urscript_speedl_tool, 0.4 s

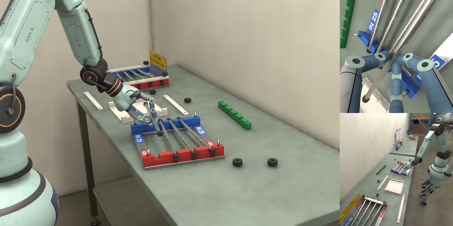R -91 540 1328, 66 74 13, -72 67 -16, 5, tips 0 -19 146, 5 4 146, -5 4 146. Base. Camera 623, -1 37 93, 100 4 0

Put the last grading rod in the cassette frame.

speedl(in_tool([0.142, 0.047, 0.023, -0.07, 0.10, 0.16]), a=5)
rq_move(243)
set_thumb([0.000, 0.000, 0.000])
set_index([0.000, 0.000, 0.000])
set_middle([0.000, 0.000, 0.000])
set_base([0.000, 0.000, 0.000])
